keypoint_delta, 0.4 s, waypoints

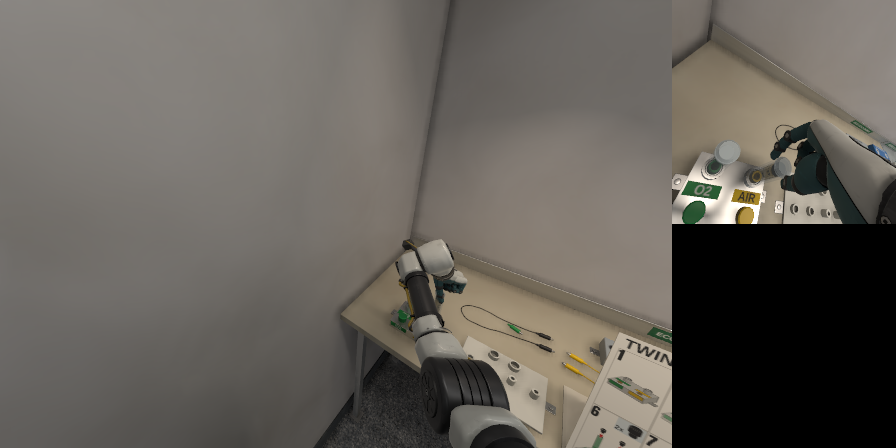R 322 566 563, -1 100 -1, 82 2 57, 4, tips -1 33 125, 30 59 125, 7 45 68, -10 42 60, -22 40 55. Base. Camera 719, 0 49 87, 100 0 0

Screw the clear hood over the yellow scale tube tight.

R500500500504500503497500498t516511498i492488495m500500500r500500501l501500501 B500500500
